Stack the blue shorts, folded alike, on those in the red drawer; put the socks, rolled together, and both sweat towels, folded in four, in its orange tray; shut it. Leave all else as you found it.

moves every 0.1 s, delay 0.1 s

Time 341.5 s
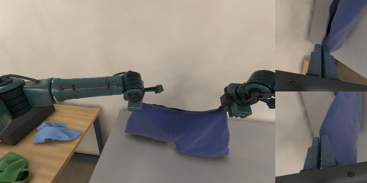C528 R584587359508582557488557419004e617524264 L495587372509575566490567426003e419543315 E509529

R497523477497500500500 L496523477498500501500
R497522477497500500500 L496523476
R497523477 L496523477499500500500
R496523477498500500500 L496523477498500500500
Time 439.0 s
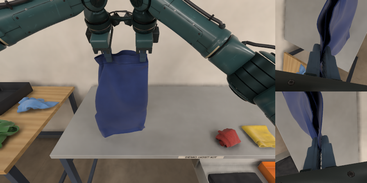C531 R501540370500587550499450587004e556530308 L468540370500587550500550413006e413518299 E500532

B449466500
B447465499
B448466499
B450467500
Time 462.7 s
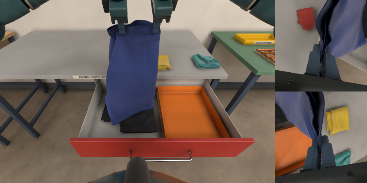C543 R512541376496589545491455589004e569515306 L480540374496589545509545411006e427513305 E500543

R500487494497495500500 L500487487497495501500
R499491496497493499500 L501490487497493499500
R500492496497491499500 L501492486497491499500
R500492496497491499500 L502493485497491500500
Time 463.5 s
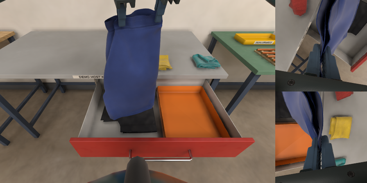C543 R512532373488593535468463588004e567512305 L481532362488593535531537413006e431508303 E500543

R500497498497491499500 L504496488497491500500e506487494
R500497499497490499500 L503497489497491499500e506490496
R499498499498491499500 L503498490497491499500e505491496
R498498499498491498500 L503498490498490499500e506490495
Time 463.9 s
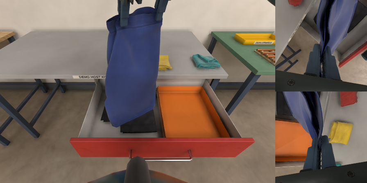C542 R512531372485595529456467583004e565512306 L483531357485594529544533416006e433503301 E500543

R499498500498490498500 L504497490498490499500e506492495
R499498500498490499500 L504498491497491498500e507492496
R498498501498491499500 L505498492497491498500e507491495
R498499501498491498500 L505499492498491499500e507494496
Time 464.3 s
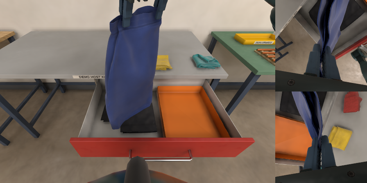C543 R512530372483596523443471577004e561511306 L485530353483596523557529423006e436499299 E500543

R498499501498491498500 L504499493498491499500
L502499496
hold
R500500500 L500500499500499500500
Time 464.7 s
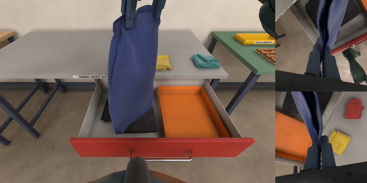C543 R511530372483597520435474572004e558510306 L486530350483597520564526428006e438498298 E500543

R500500500500499500500
hold
hold
L500499500
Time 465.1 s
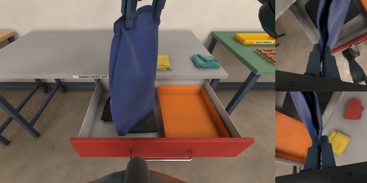C543 R511530372482597519435474571004e557510306 L486530350482596520565526429006e438498298 E500543

hold
hold
hold
hold
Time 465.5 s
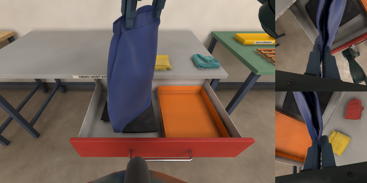C543 R511530372483597519435474571004e557510306 L486530350482597520565526429006e438498298 E500543

hold
hold
hold
hold
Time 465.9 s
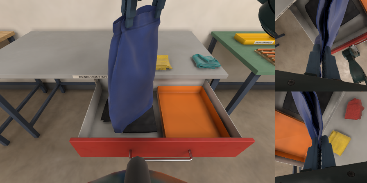C543 R511530372483597519435474571004e557510306 L487530350482597520565526429006e438498298 E500543

hold
hold
hold
hold
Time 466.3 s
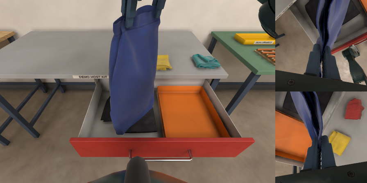C543 R511530372483597519435474571004e557510306 L487530350482596520565526429006e438498298 E500543

hold
hold
hold
hold
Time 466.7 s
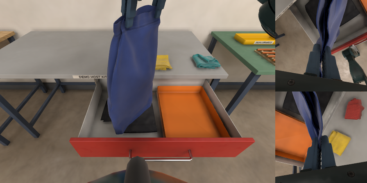C543 R511530372483597519435474571004e557510306 L487530350482596520565526429006e438498298 E500543

hold
hold
hold
hold
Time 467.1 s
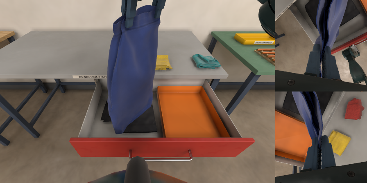C543 R511530372483597519435474571004e557510306 L487530350482596520565526429006e438498298 E500543

hold
hold
hold
hold
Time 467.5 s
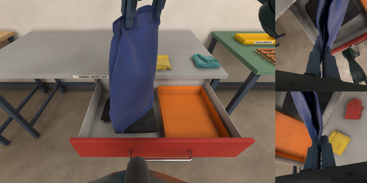C543 R511530372483597519435474571004e557510306 L487530350482596520565526429006e438498298 E500543

hold
hold
hold
hold
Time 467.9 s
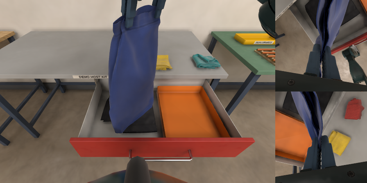C543 R511530372483597519435474571004e557510306 L487530350482597520565526429006e438498298 E500543

hold
hold
hold
hold
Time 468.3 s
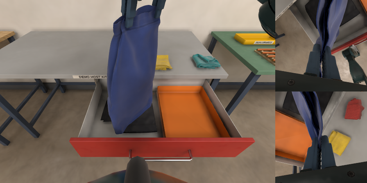C543 R511530372483597519435474571004e557510306 L487530350482597520565526429006e438498298 E500543

hold
hold
R500496500e500495500 L500496500e500496500
R500489500e500488500 L500489500e500489500
R500481499e499481500 L500481499e500482500
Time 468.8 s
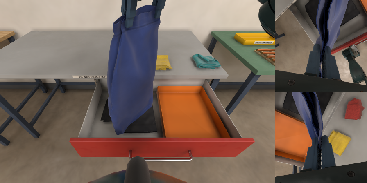C543 R511530372483597519435474571004e557509306 L486530350482597519565526429006e438498298 E500543

R500476499e497478499 L500476499e501478499
R500475500e496477499 L500475499e502478499
R500478500e498479500 L500478500e501480500
R500480500e500480500 L500479500e500480500
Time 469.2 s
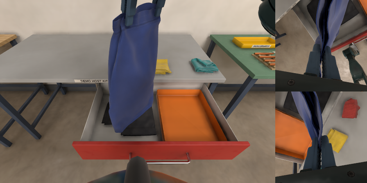C543 R511528372483597519435474571004e556508305 L487528350483597520565526429006e439497298 E500543

R501481500e500480500 L500480500e500480500
R501482500e501482500 L500482499e499481500
R500488500e504485501 L500488499e497484501
Re504493501 Le498492501
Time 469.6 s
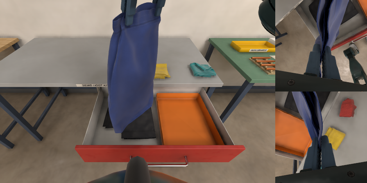C543 R511529372482597519435474571004e557509306 L487529350483596520565526429006e438497298 E500543

hold
hold
hold
hold
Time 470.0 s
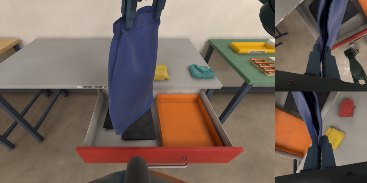C543 R511530372482597519435474571004e558510306 L486530350482597519565526429006e438498298 E500543

hold
L500499500
hold
hold
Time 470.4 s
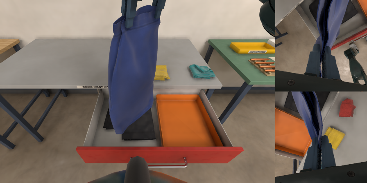C543 R511530372483597519435474571004e558510306 L487530350483597520565526429006e438498298 E500543

hold
hold
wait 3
R506500498499496498500 L510500494498496499500e508496497
R513500496497491497500 L520500488497491497500e517493495
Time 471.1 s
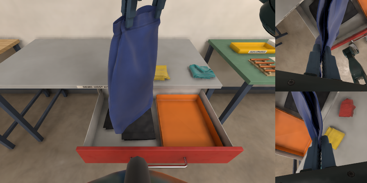C543 R511530372483597519434474571004e558510306 L487530350483597519566526429006e440498298 E500543

R516499495497489497500 L525499486497489497500e519495495
R515499495497489496500 L524499487497490497500
R515500496497490496500 L523500487497490496500
R515501496497490496500 L523501487496489496500
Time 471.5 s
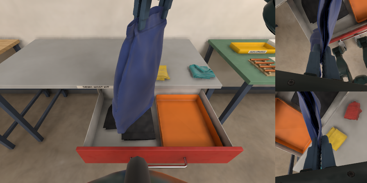C543 R518530370486598512423481560004e559510305 L498530345485598512577519439006e448497297 E500543

R516500495497490495500 L524500488496490496500
R518500495497491495500 L525500488497491496500
R518500495498491494500 L525500488497491495500
R518500496498491494500 L526500488497491494500
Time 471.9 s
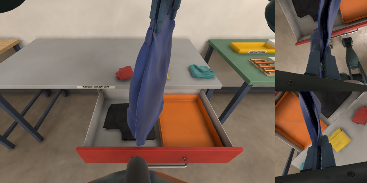C543 R525531368491599505413489549004e560510305 L509531340491599506586511451006e456499297 E500543

R518500496498492494500 L526500489497492494500
R518501495498492493500 L526500489497492494500e516501495
R519501495498492493500e506495497 L527501488496492494500e516501495
R520500496498492494500e508491495 L527500489496492494500
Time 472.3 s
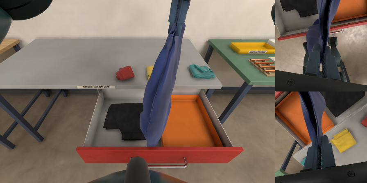C543 R532531366500600501407500537003e563508304 L520531336499600502593501463006e463499295 E500543

R520500496498492494500e509491495 L527500489497492494500
R518501496498492494500e508492495 L526500490497492494500
R511500498499495496500 L515500493
R504500500 L505500496499499499500
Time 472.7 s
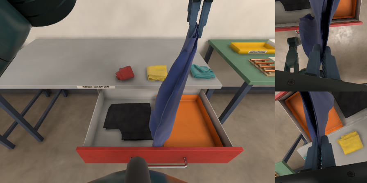C543 R540531363508600497404509526003e566506303 L532531332508600498596492474006e469501293 E500543

hold
R500500502
hold
hold
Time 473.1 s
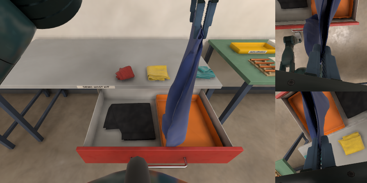C543 R540531363509600497404509525003e566506303 L532531332509600499596491475006e469501293 E500543

hold
hold
hold
hold
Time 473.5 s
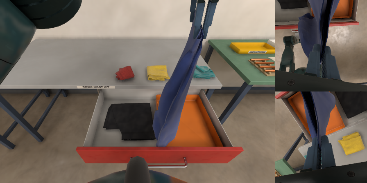C543 R540531363509600497404509525003e566506303 L532531332509600499596491475006e469501293 E500543

hold
hold
hold
hold
